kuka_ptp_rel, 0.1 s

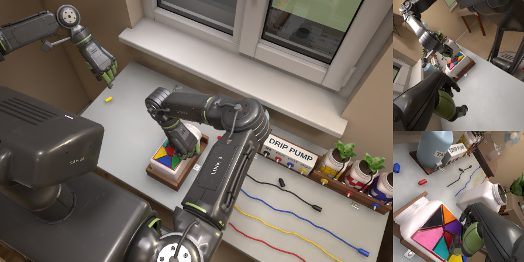R joints 94 2 -117 90 -79 91 -13, 378 -19 112, -21 18 -96, 3 -98 -19, 19, tips 17 23 106, 17 70 107, 6 43 74, -10 40 66, -22 39 59. L joints 93 63 -98 87 128 -79 -84, 444 302 224, 0 0 -100, 21 98 0, 22, tips 15 -21 124, 15 -73 126, 6 -44 74, -9 -40 66, -21 -39 59. Torso joints 442. Base. Camera -13 -288 1032, 45 24 -86, 46 -89 0

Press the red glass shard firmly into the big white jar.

R: PTP_REL {A1 0.44, A2 -0.40, A3 0.36, A4 -0.33, A5 0.94, A6 0.62, A7 2.04}
R: GRIP(14.7)
R: SET_index({index_x -0.6, index_y -1.5, index_z 0.0})
L: GRIP(22.5)
